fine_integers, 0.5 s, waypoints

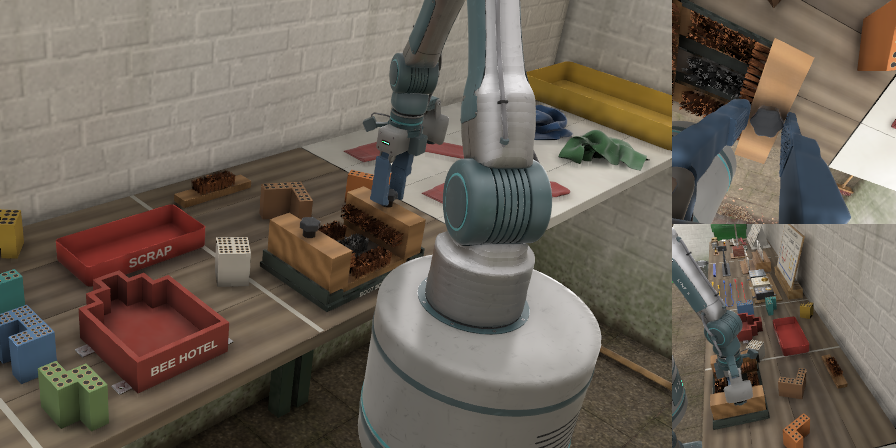R 401 -203 130, 0 1 -100, 17 -99 -1, 42. Base. Camera -560 900 843, 62 -62 -48, -66 -75 11
40145,-20262,12985,-31248,-2661,26,4244,0,0,0

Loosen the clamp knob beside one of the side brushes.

40615,-19927,12938,-30591,-7062,62,2540,-1,-6,-5
